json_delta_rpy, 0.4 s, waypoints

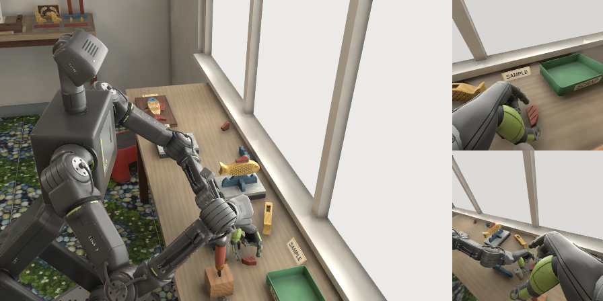R 449 -230 299, -31 62 -72, 89 46 1, 61, tips 16 -4 124, 15 99 126, 6 44 74, -10 40 66, -21 39 60. L 537 -123 27, 14 -50 -85, -97 -23 -3, 32, tips 15 -14 125, 15 -79 125, 6 -43 74, -10 -41 66, -22 -39 59. Base. Camera 386 -1199 1105, 5 84 -54, 100 -3 4

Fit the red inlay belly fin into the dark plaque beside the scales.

{"right": {"position": {"x": 0.3, "y": 0.3, "z": 0.2}, "grip": 0.44, "thumb": {"thumb_x": -0.6, "thumb_y": 13.8, "thumb_z": 0.2}, "index": {"index_x": 0.0, "index_y": -11.0, "index_z": 0.0}, "middle": {"middle_x": 0.0, "middle_y": 0.0, "middle_z": 0.1}, "ring": {"ring_x": 0.0, "ring_y": 0.1, "ring_z": 0.0}, "little": {"little_x": 0.3, "little_y": 0.1, "little_z": -0.7}}, "left": {"position": {"x": -1.0, "y": 0.4, "z": -3.9}, "grip": 0.25, "thumb": {"thumb_x": 0.1, "thumb_y": -6.1, "thumb_z": 0.0}, "index": {"index_x": 0.0, "index_y": 6.3, "index_z": 0.0}, "middle": {"middle_x": 0.0, "middle_y": -0.3, "middle_z": -0.7}, "ring": {"ring_x": -0.1, "ring_y": 0.0, "ring_z": -0.6}, "little": {"little_x": 0.4, "little_y": -0.3, "little_z": 0.4}}, "base": {"forward": 0.0, "left": 0.1, "turn_left": 0.0}}
